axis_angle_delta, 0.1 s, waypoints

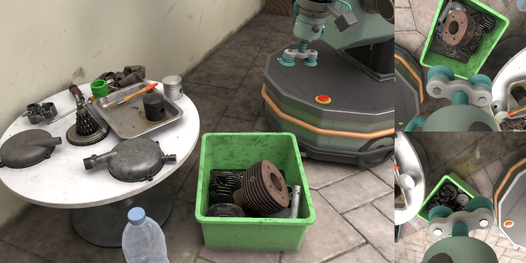R 457 -46 574, 11 8 -99, -81 -57 -13, 40. L 409 363 525, 12 -7 -99, 98 -14 13, 40. Camera 760 931 853, -17 -77 -61, -96 26 -6

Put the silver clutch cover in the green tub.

right position: 0.0 -2.8 0.1; rotation: 0.28 -0.86 -0.43 8.1
left position: 3.4 -0.5 -0.7; rotation: 0.23 -0.43 -0.87 9.1
